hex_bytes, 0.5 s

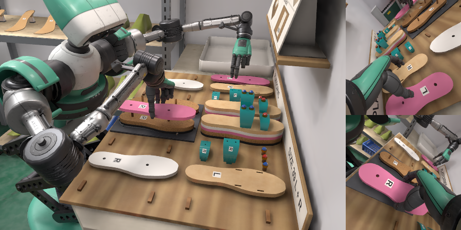R -51 476 848, 0 100 -1, 25 1 97, 69, tips 16 4 125, 24 86 125, 7 90 125, -10 43 56, -22 42 51. L 272 493 1209, -1 100 0, 26 0 97, 85, tips 15 3 124, 24 -97 125, 7 -97 125, -10 -40 66, -21 -39 59. Base. Camera 581, 0 51 86, 100 0 0

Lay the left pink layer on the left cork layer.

8609138A27FB7F67CF6F48008008008008008008008008008008008008008008006EBA7291D8068137631BC800800800800800800800800800800800800800800800800800800
